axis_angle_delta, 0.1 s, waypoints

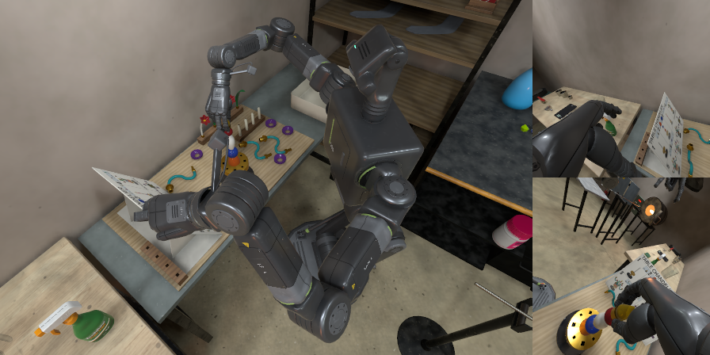R 407 -206 1180, 0 0 -100, 34 94 0, 19, tips 15 31 124, 24 64 125, 6 65 125, -10 40 58, -21 40 53. L 503 246 1386, 15 -44 -88, -99 -3 -16, 96, tips 15 12 123, 23 -106 124, 6 -106 125, -10 -40 66, -22 -39 60. Base. Camera 346 559 1876, -5 -59 -80, -99 14 -4

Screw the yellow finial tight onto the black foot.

right position: 0.0 0.1 0.1; rotation: -0.01 0.00 -1.00 43.8; gripper: 0.3; thumb: 0.2 1.4 -0.5; index: -0.2 -0.8 -0.2; middle: 0.0 -0.9 -0.3; ring: 0.0 0.1 -0.2; little: 0.0 0.1 -0.2
left position: -0.1 0.1 0.0; rotation: 0.83 0.42 -0.37 0.3; thumb: 0.0 0.0 0.0; index: 0.0 0.0 0.0; ring: 0.0 0.0 0.0; little: 0.0 0.0 0.0
base: 0.1 0.1 0.0
